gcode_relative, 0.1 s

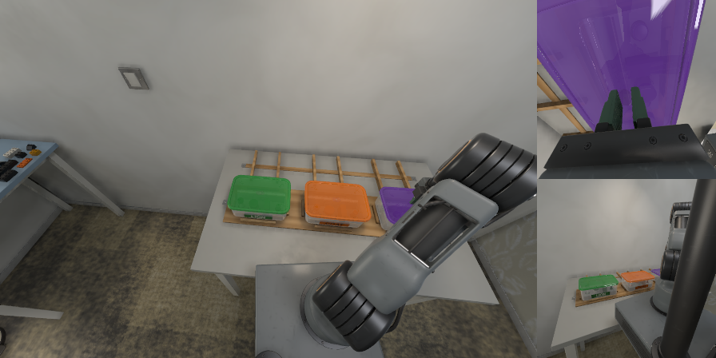R 364 -391 96, 0 -1 -100, -99 13 0, 18. Base. Head -2 52. Camera 12 166 724, 61 -2 -79, -3 -100 0

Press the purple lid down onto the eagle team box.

G91 G1 X-0.3 Y0.1 Z10.8
